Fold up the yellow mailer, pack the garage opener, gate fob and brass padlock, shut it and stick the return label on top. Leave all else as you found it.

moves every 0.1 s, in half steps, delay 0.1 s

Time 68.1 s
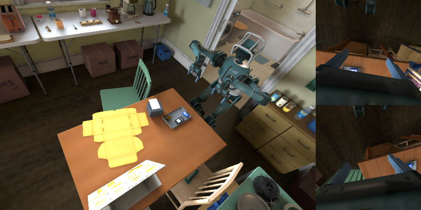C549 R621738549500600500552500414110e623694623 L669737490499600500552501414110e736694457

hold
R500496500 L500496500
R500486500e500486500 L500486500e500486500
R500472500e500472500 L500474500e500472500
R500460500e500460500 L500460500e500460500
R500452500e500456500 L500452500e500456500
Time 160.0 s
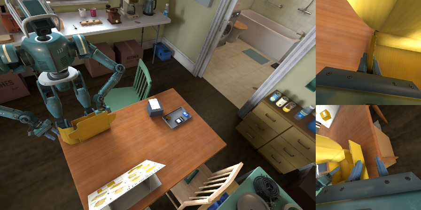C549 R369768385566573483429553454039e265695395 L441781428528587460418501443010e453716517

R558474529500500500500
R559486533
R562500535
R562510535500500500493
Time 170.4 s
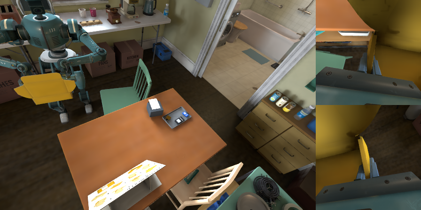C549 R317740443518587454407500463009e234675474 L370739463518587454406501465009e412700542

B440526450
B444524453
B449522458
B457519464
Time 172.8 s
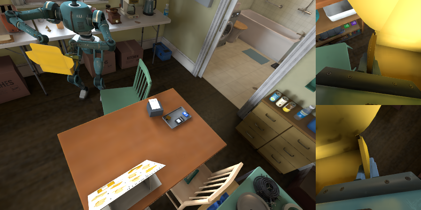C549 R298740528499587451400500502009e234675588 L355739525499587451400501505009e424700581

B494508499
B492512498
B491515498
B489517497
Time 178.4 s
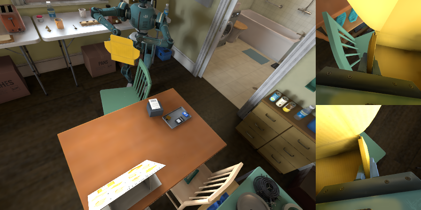C549 R427740598489587452402500522009e376675670 L482739585490587452403502524009e561700626

B496538487
B496539487
B496540487
B496541487
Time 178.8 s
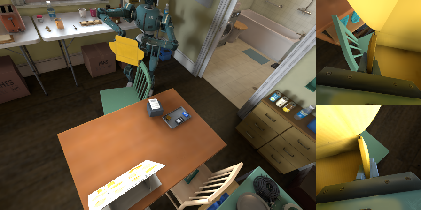C549 R440740598487587452403500526009e393675673 L494739583488587452404502528009e576700620

B496541487
B496541487
B496541486
B496541486
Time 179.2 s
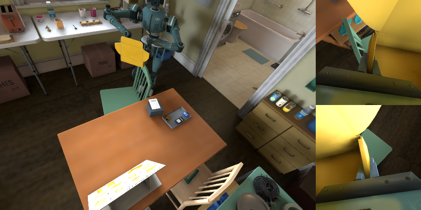C549 R451740598486587453404500529009e405675674 L505739580486587453405502531009e586700615

B496540487
B496539487
B496537488
B496536488
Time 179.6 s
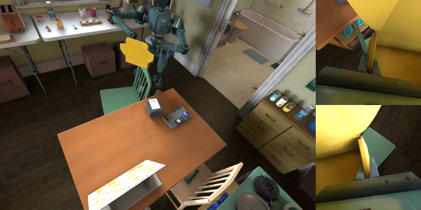C549 R463740597484587453405500533009e419675674 L516739577484587453406502535009e599700609

B496535489
B497533489
B497531490
B497529490
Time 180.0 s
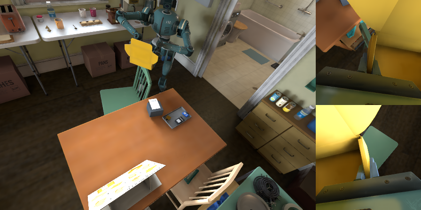C549 R473740596482587454407500536009e433675675 L526739575483587454407501538009e609700604

B497527491
B498524492
B498521493
B498518494
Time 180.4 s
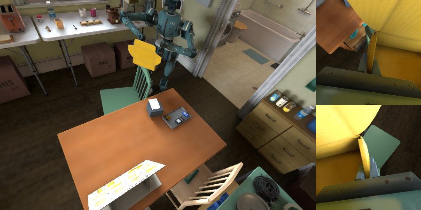C549 R481740595481587454408500538009e443675675 L533739572481587454408501540009e617700599

B498515495
B499512496
B499509497
B499506498
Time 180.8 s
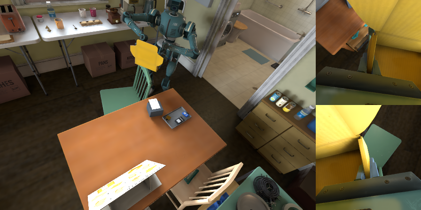C549 R486740594480587455408500540009e448675675 L537739571481587455409501542009e622700596

hold
B500501500
B501502500
B502504500
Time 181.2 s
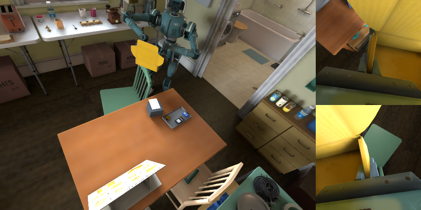C549 R487740594480587455408500540009e450675675 L538739570480587455409502542009e623700595

B503506499
B503508499
B504509499
B504511499
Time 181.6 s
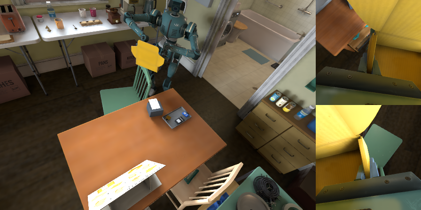C549 R488740592480587455408500540009e451675673 L539739568480587455409502542009e625700593

B505512498
B506514498
B507516498
B507518498
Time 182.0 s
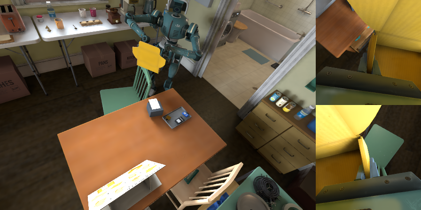C549 R491740589480587455409500540009e455675670 L543739565480587455409502542009e628700589

B508519497
B509521497
B510522497
B510523497
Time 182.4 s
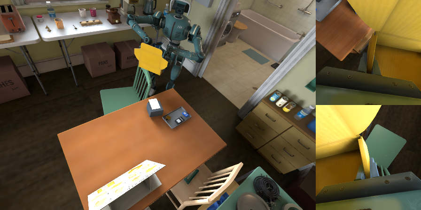C549 R496740583480587455409500541009e460675664 L547739559480587455410502543009e633700583

B510525497
B511527496
B512528496
B513529496
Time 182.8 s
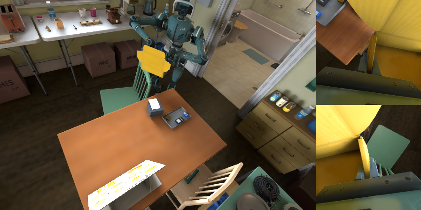C549 R503740575479587455409500542009e468675657 L554739550480587455410502544009e639700574

B513530496
B513532496
B514533496
B515534495
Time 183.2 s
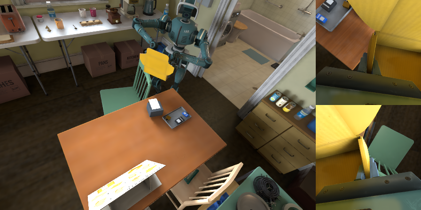C549 R510740566479587456410500543009e476675648 L561739540479587455411502545009e647700563

B515534495
B515536495
B515537495
B516538495
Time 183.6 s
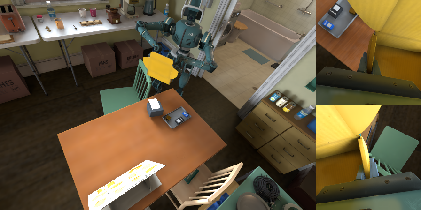C549 R519740555478587456410500544009e486675637 L569739529478587456411502546009e656700550

B517538495
B517539495
B517540495
B517540495
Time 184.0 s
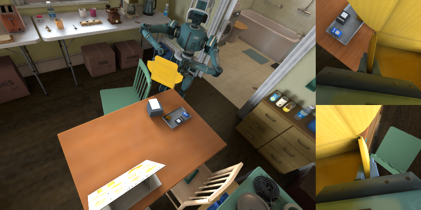C549 R529740543477587456411500546009e497675626 L578739516478587456412502548009e665700536

B518541494
B518541494
B518542494
B518542495
